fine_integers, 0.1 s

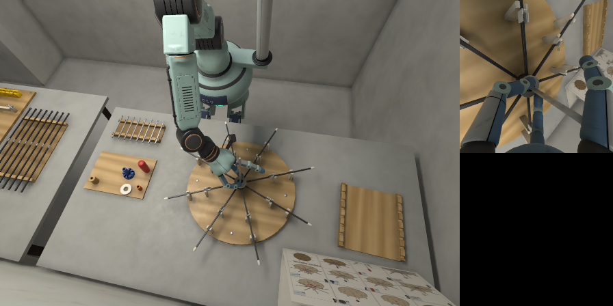R 450 215 96, 7 61 -79, 76 47 44, 63, tips 0 -10 145, 71 41 147, -20 16 143. Base. Camera 794 285 929, -46 -14 -88, -19 98 -5
45006,21495,9551,-12042,-25127,-9126,6284,0,-1024,14547,7117,4143,14670,-2013,1592,14331,0,0,0

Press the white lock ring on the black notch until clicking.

45009,21355,10852,-12027,-25091,-9113,6507,0,-1206,14631,7038,4077,14678,-2513,1292,14531,-20,-15,-4
